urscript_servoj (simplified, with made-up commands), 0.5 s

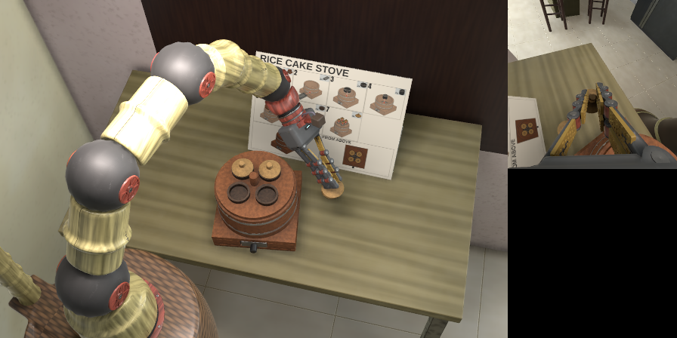R joints -1 30 46 68 -50 61 -50, 599 -180 999, -18 -67 -72, -98 11 14, 15. Torso joints 381. Base. Camera -142 -547 2368, 41 34 -85, 53 -84 -8
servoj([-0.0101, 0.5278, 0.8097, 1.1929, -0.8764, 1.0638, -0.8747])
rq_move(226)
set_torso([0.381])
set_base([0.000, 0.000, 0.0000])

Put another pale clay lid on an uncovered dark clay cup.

servoj([-0.1247, 0.1708, 1.0112, 1.4997, -1.0780, 0.9108, -0.7901])
rq_move(235)
set_torso([0.384])
set_base([0.000, 0.000, 0.0001])
